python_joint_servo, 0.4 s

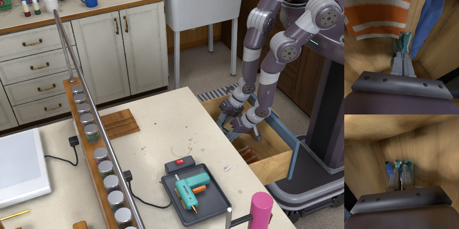R joints -27 80 40 55 44 -26 -108, 462 -61 644, 47 -10 -88, -88 -2 -47, 10. L joints -16 82 43 51 -21 -30 -56, 464 29 636, 44 -32 -84, 89 1 46, 6. Torso joints 768. Base. Camera 1083 1066 1780, -25 -72 -64, -93 37 -4
right.servo_j([-0.471, 1.402, 0.701, 0.963, 0.774, -0.451, -1.879])
right.gripper.move(0.010)
left.servo_j([-0.286, 1.436, 0.758, 0.889, -0.365, -0.521, -0.983])
left.gripper.move(0.006)
torso.move(0.768)
base.move(0.000, 0.000, 0.000)

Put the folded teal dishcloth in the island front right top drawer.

right.servo_j([-0.467, 1.401, 0.698, 0.968, 0.776, -0.433, -1.883])
right.gripper.move(0.008)
left.servo_j([-0.288, 1.437, 0.757, 0.893, -0.371, -0.514, -0.974])
left.gripper.move(0.002)
